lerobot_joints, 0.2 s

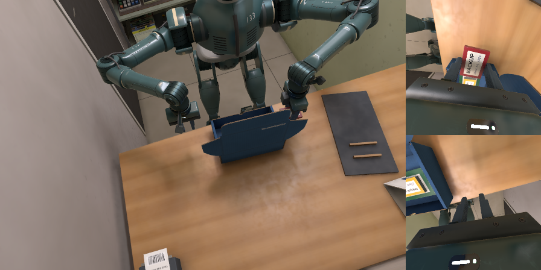R joints 107 57 -95 108 -78 96 -131, 430 -259 121, 0 0 -100, 3 -100 0, 26. L joints 115 32 -108 97 -69 84 -32, 461 124 119, -1 0 -100, 100 -5 -1, 51. Torso joints 267. Base. Camera 960 -185 971, -49 -3 -87, 18 98 -13
{"right_j1.pos": 107.2, "right_j2.pos": 56.9, "right_j3.pos": -95.3, "right_j4.pos": 107.7, "right_j5.pos": -78.1, "right_j6.pos": 96.0, "right_j7.pos": -130.8, "right_grip.pos": 24, "left_j1.pos": 115.0, "left_j2.pos": 31.7, "left_j3.pos": -107.7, "left_j4.pos": 97.0, "left_j5.pos": -69.1, "left_j6.pos": 84.3, "left_j7.pos": -31.8, "left_grip.pos": 46, "t1.pos": 266.5, "forward.pos": 0.0, "left.pos": 0.0, "turn_left.pos": 0.0}

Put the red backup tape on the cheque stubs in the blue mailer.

{"right_j1.pos": 107.2, "right_j2.pos": 57.0, "right_j3.pos": -95.3, "right_j4.pos": 107.8, "right_j5.pos": -78.1, "right_j6.pos": 95.9, "right_j7.pos": -130.8, "right_grip.pos": 24, "left_j1.pos": 113.6, "left_j2.pos": 20.7, "left_j3.pos": -106.0, "left_j4.pos": 91.1, "left_j5.pos": -67.8, "left_j6.pos": 82.8, "left_j7.pos": -25.3, "left_grip.pos": 42, "t1.pos": 267.2, "forward.pos": 0.0, "left.pos": 0.0, "turn_left.pos": 0.0}
